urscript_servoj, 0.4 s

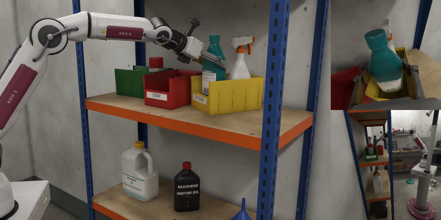R joints -18 28 67 26 24 -29, 762 299 673, 77 45 -45, 50 -87 0, 96. Camera 469 -910 814, 8 96 -25, 100 -9 -1
servoj([-0.3208, 0.4829, 1.1731, 0.4533, 0.4256, -0.5124])
rq_move(85)

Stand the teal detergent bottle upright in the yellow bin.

servoj([-0.3201, 0.4814, 1.2510, 0.5364, 0.3625, -0.6031])
rq_move(102)
